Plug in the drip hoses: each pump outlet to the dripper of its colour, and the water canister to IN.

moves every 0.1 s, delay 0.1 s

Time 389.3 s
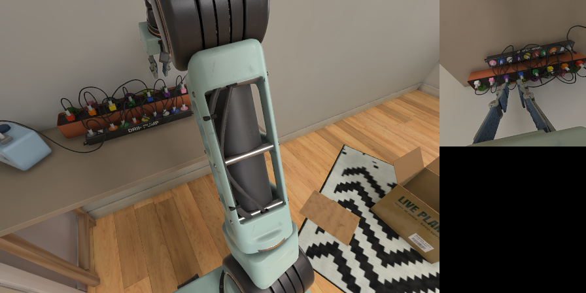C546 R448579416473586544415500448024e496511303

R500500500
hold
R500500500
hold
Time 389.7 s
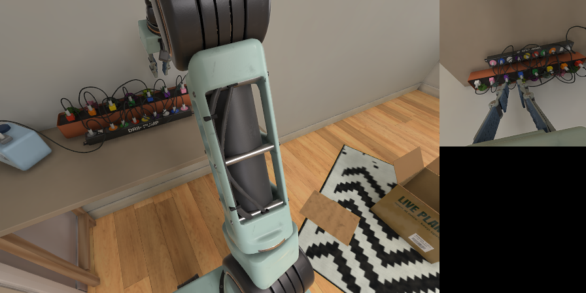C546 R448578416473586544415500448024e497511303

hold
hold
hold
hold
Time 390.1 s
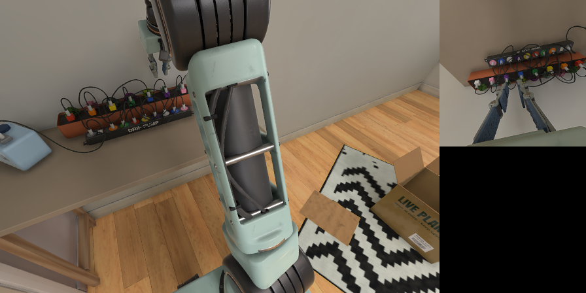C546 R448578416473586544415500448024e497511303

hold
hold
hold
hold
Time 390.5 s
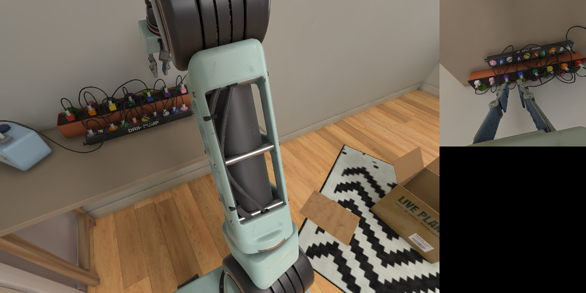C546 R448578416473586544415500448024e497511303

done
